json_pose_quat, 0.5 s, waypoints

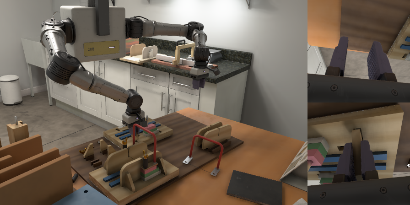R 448 -28 96, -7 10 -99, 8 -99 -11, 11. L 438 390 249, 0 0 -100, 8 -100 0, 33. Base. Camera 1436 -668 698, -74 56 -36, 60 80 3
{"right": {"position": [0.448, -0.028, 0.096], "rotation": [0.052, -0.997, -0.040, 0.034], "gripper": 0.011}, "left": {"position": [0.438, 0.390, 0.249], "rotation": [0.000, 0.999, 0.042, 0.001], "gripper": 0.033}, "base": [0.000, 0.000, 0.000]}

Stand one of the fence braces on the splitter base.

{"right": {"position": [0.450, -0.027, 0.085], "rotation": [0.038, -0.998, -0.037, 0.021], "gripper": 0.000}}
